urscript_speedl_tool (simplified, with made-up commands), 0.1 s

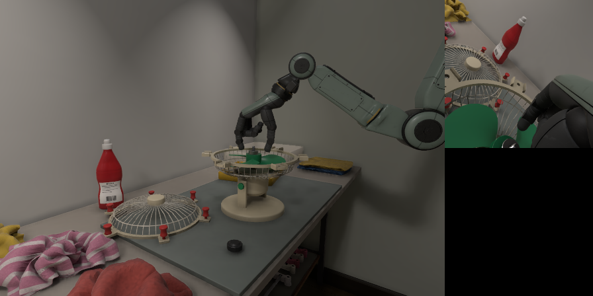R 97 134 803, -2 100 1, -93 -2 37, 40, tips 20 15 149, 19 97 150, 8 53 90, -13 48 80. Base. Camera 347, 0 17 98, 100 0 0

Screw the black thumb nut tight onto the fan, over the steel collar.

speedl(in_tool([0.000, 0.001, -0.098, 0.00, 0.00, 0.00]), a=5)
rq_move(166)
set_thumb([0.000, 0.000, 0.000])
set_index([0.000, 0.000, 0.000])
set_middle([0.000, 0.000, 0.000])
set_ring([0.000, 0.000, 0.000])
set_base([0.000, 0.000, 0.00])
